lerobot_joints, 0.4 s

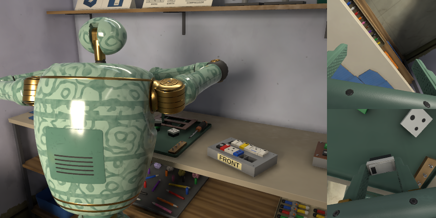R joints 113 34 -103 114 122 -95 -85, 465 -119 111, 1 1 -100, 22 -98 0, 43. L joints 83 74 -65 120 128 -119 107, 438 351 125, -1 0 -100, -37 93 0, 110. Torso joints 214. Base. Camera -817 -398 595, 93 18 -31, 18 -98 -2
{"right_j1.pos": 112.9, "right_j2.pos": 34.1, "right_j3.pos": -102.8, "right_j4.pos": 113.8, "right_j5.pos": 122.2, "right_j6.pos": -95.3, "right_j7.pos": -85.1, "right_grip.pos": 39, "left_j1.pos": 83.0, "left_j2.pos": 73.8, "left_j3.pos": -65.5, "left_j4.pos": 120.3, "left_j5.pos": 128.0, "left_j6.pos": -119.2, "left_j7.pos": 107.3, "left_grip.pos": 100, "t1.pos": 213.9, "forward.pos": 0.0, "left.pos": 0.0, "turn_left.pos": 0.0}

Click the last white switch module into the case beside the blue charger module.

{"right_j1.pos": 120.5, "right_j2.pos": 54.7, "right_j3.pos": -111.5, "right_j4.pos": 121.3, "right_j5.pos": 122.3, "right_j6.pos": -93.7, "right_j7.pos": -60.0, "right_grip.pos": 31, "left_j1.pos": 83.1, "left_j2.pos": 73.8, "left_j3.pos": -65.5, "left_j4.pos": 120.4, "left_j5.pos": 128.2, "left_j6.pos": -119.4, "left_j7.pos": 107.5, "left_grip.pos": 100, "t1.pos": 213.4, "forward.pos": 0.0, "left.pos": 0.1, "turn_left.pos": 0.0}
